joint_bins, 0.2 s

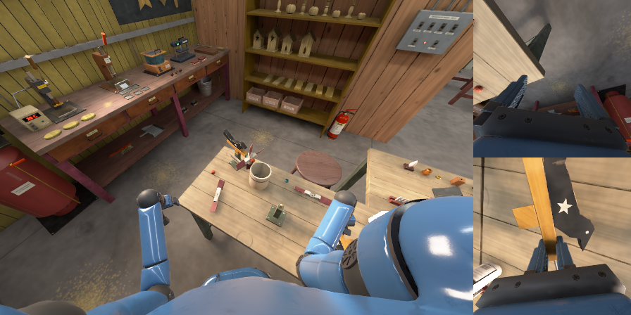R joints 50 3 95 -21 -103 -39, 247 -539 59, -33 -15 -93, 23 95 -23, 21. L joints 9 0 109 0 -92 3, 491 278 111, 29 4 -96, -20 98 -2, 94. Torso joints 833. Base. Camera 107 -13 877, 64 -11 -76, -17 -99 0

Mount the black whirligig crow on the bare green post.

114 127 129 107 121 116 33 128 128 128 128 128 128 255 128 128 128 128
